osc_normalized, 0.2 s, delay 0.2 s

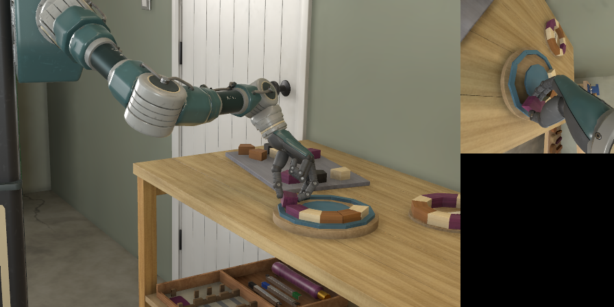R 507 -358 58, -24 -32 -92, 95 -29 -15, 27, tips 15 26 124, 24 67 125, 6 68 125, -10 42 56, -22 42 51. Base. Camera -103 -1838 565, 29 92 -25, 95 -30 2

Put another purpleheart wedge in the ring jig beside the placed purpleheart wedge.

[0.026, -0.010, -0.014, -0.009, -0.024, -0.001, 0.75, 0.000, 0.000, 0.000, 0.000, 0.000, 0.000, 0.000, 0.000, 0.000, 0.000, 0.000, 0.000, 0.000, 0.000, 0.000, 0.000, 0.000, 0.000]
